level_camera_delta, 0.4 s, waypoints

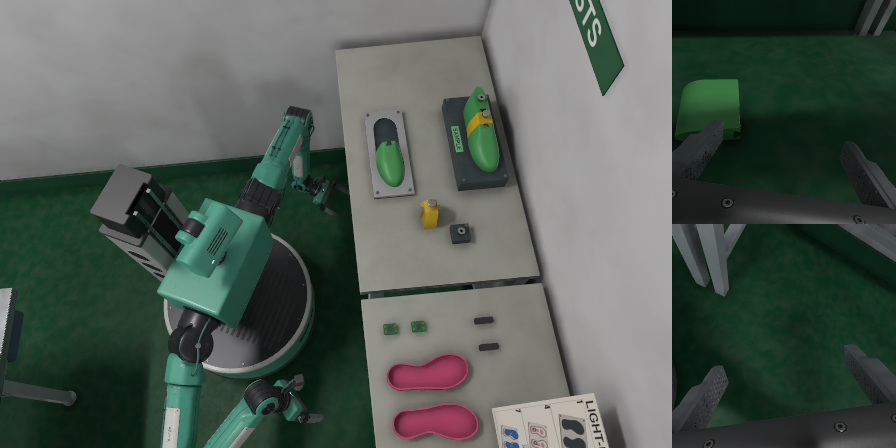R -161 1622 123, 53 85 1, 57 -34 -75, 110. L -75 2078 990, 84 43 -33, -37 0 -93, 110. Base. Camera 2203, -5 92 39, 100 5 0

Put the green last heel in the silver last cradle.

R500500500500500500500 L555514572499468494500 B500500500
